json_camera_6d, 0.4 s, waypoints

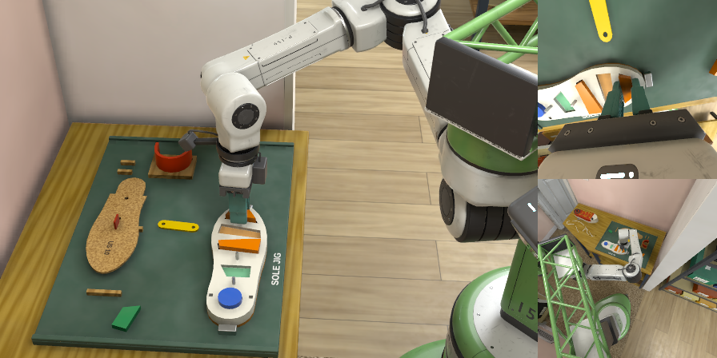R -50 56 1325, 0 77 64, 13 -63 76, 19. Base. Camera 939, -1 -77 -64
{"arm": {"position": [-0.050, 0.056, 1.325], "rotation": [-0.991, -0.089, 0.102, 0.135, -0.634, 0.761], "gripper": 0.019}, "base": [0.000, 0.000, 0.000]}

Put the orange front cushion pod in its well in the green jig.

{"arm": {"position": [-0.046, 0.057, 1.324], "rotation": [-0.991, -0.088, 0.101, 0.134, -0.634, 0.762], "gripper": 0.031}, "base": [0.000, 0.000, 0.000]}
